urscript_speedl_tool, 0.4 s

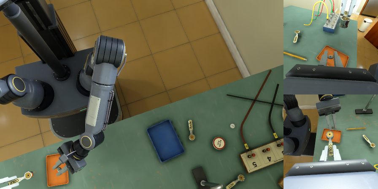R -455 962 -36, 57 78 26, 42 0 -91, 14. L -324 1040 7, -67 57 -48, -58 0 81, 19. Base. Camera 1109, 0 96 29, 100 0 0

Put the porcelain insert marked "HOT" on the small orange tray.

speedl(in_tool([0.000, 0.000, 0.000, 0.00, 0.00, 0.00]), a=5) # right
rq_move(255) # right
speedl(in_tool([-0.018, 0.021, 0.048, 0.00, -0.01, 0.00]), a=5) # left
rq_move(214) # left
set_base([0.000, 0.000, 0.000])
